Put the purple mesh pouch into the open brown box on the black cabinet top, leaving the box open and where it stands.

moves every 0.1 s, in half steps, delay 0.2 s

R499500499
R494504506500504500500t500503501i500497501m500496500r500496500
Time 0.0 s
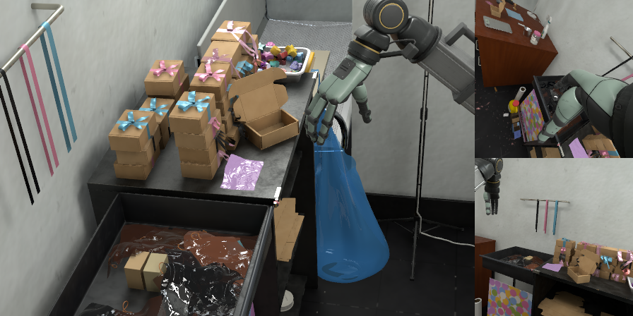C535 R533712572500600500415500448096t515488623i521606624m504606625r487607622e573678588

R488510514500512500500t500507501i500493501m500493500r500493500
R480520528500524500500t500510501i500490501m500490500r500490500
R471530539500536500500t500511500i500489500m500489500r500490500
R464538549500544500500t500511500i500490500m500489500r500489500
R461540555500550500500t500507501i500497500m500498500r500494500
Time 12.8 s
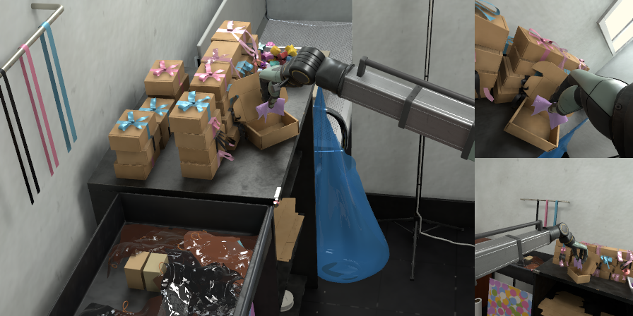C535 R498771694487597521449476583000t513541625i521551626m504551626r488547622e543733650

R500560497
R500552497
R500540497
R499526499
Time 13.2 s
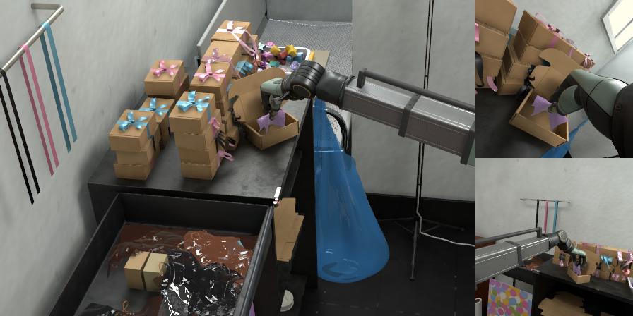C535 R498781693487597521449476583000t513541625i521551626m504551626r488547622e543741649

R500512500
hold
hold
hold
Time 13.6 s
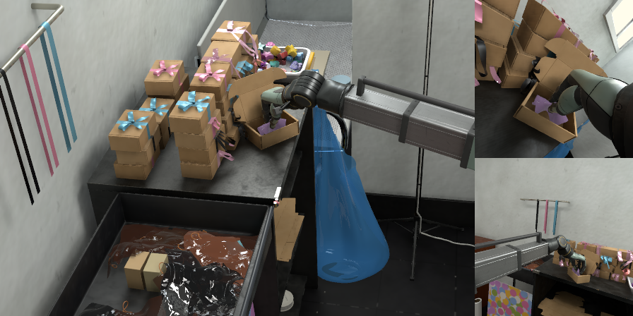C535 R498784693487597521449476583000t513541625i521551626m504551626r488547622e543744650

R500490497t508544473i496472485
R500484497t506532483i498482491m501493495r499506500
R500482497t503505496i499502498m500508499r499514500
R500486497t502485500i499516500m500516500r500522500
R500490497t502481500i500520500m500515499r500518500
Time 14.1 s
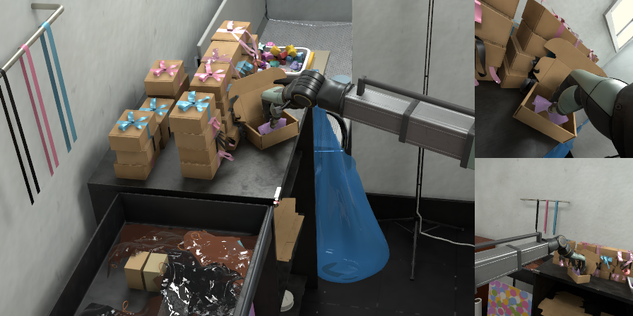C535 R498783693487597521449476583000t513541625i521552626m504551626r487549622e543743649

R500492497t502477501i500519499m500514500r501511500
R500490497t500490500i500508500m500507500
R500486497t500498500i500501500
R500478494i500498500
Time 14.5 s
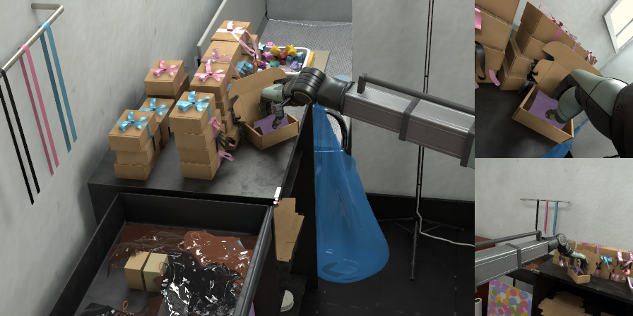C535 R498781693487597521449476583032t515523624i521572625m504569625r487570622e543742649

R502470493i500498500m500499500
R504458490t500501500
R506448489
R509440483
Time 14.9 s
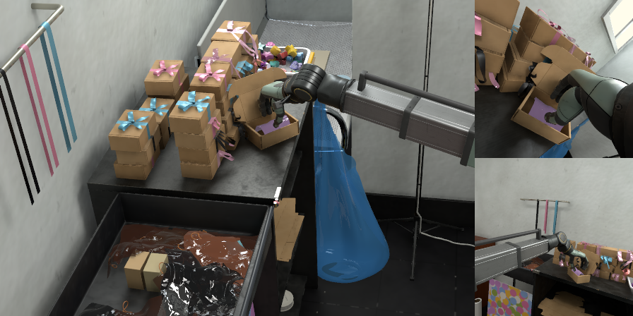C535 R498778693487597521449476583032t515523624i521570625m504570625r488570622e544738649

R509440480
R512446478
R513454479
R510470485
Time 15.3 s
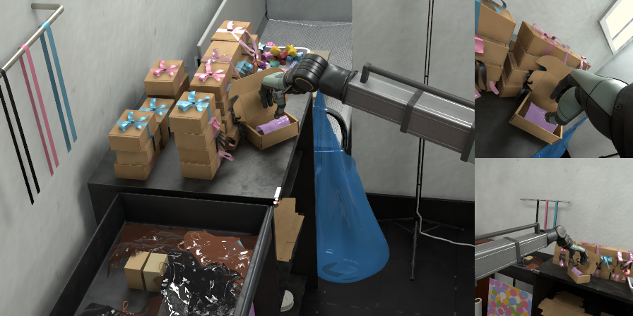C535 R500768690487597521449476583031t515523624i521570625m504570625r488570622e545731646

hold
hold
hold
R507482485t500498500i500502500m500502500r500502500
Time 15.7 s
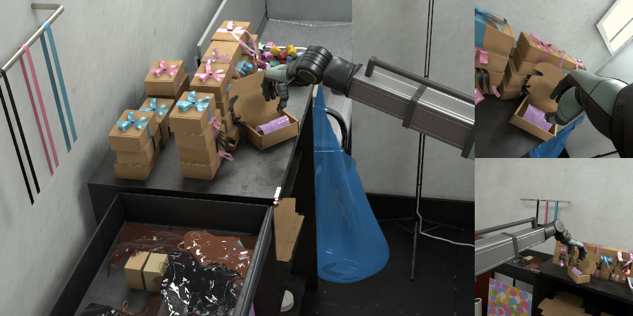C535 R501764688487597521449476583031t515523624i521570625m504570625r488570622e546728645

R517464469t500495500i500505500m500506500r500506500
R528446454t500492500i500508500m500509500r500509500
R531440448t500490500i500510500m500511500r500511500
R528444451t500489500i500511500m500511500r500511500
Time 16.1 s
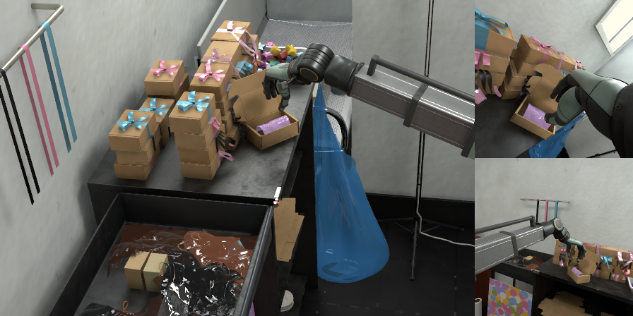C535 R504759684487597521449475583043t515518624i521576625m504576625r488577622e548724642

R522452459t500488500i500511500m500511500r500511500
R516470473t500488500i500511500m500511500r500511500
Rt500488500i500511500m500511500r500511499
R502494493t500488500i500512500m500512500r500511499
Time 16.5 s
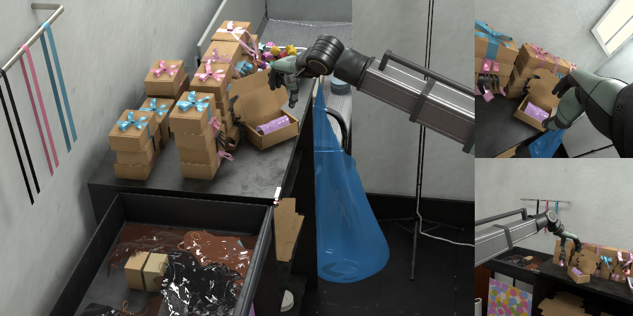C535 R507752678487597521449475582071t515504625i521590626m504590625r488591622e552718636

Rt500488499i500511499m500512500r500511500
Rt500490499i500510499m500511500r500510500
hold
Rt500497499r500504500
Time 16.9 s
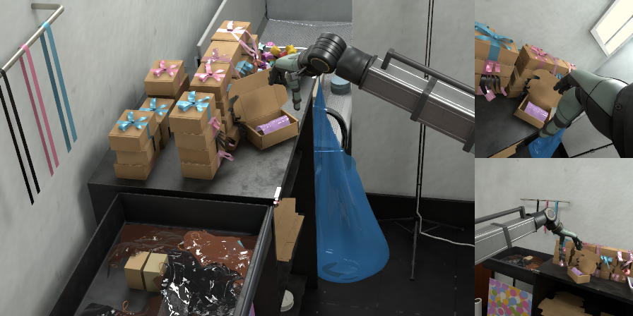C535 R508752677487597521449476583096t515489624i521604625m504604626r488604622e553717635

hold
hold
hold
hold
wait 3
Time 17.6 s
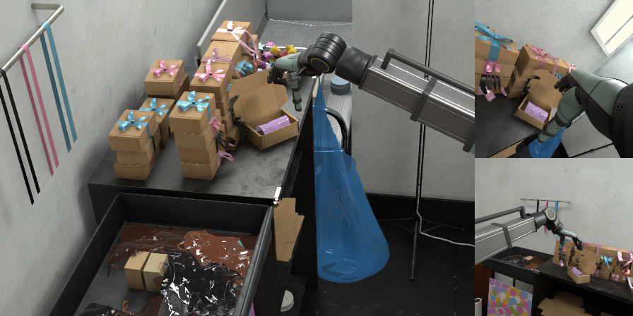C535 R508752677487597521449476583096t515488623i521606624m504606626r487607622e553717635

hold
hold
hold
hold
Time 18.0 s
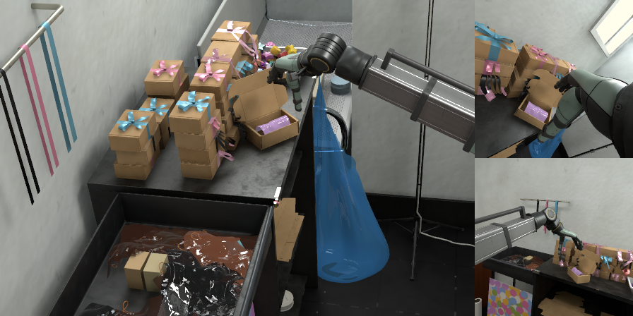C535 R508752677487597521449476583096t515488623i521606624m504606626r487607622e553717635

hold
hold
hold
hold
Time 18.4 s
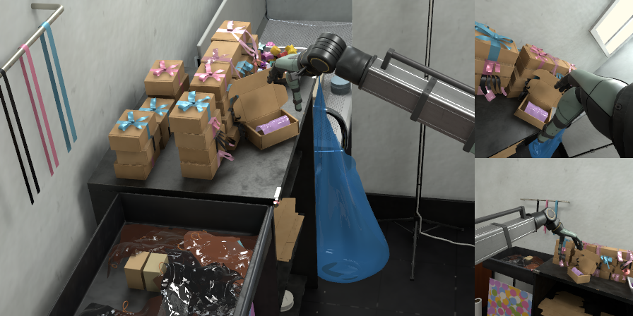C535 R508752677487597521449476583096t515488623i521606624m504606626r487607622e553717635

done
